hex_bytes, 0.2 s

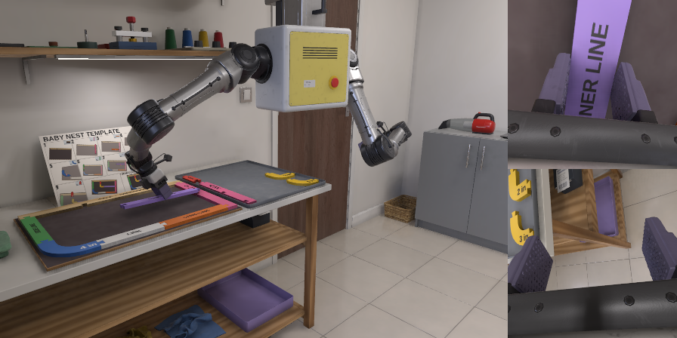R 530 384 1762, -72 56 41, 67 42 61, 94. L -346 457 1365, 41 89 21, 65 -12 -75, 43. Base. Camera 513, 0 26 97, 100 1 0

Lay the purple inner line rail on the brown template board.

8008008008008008000007D17E285B800800800A49800800800
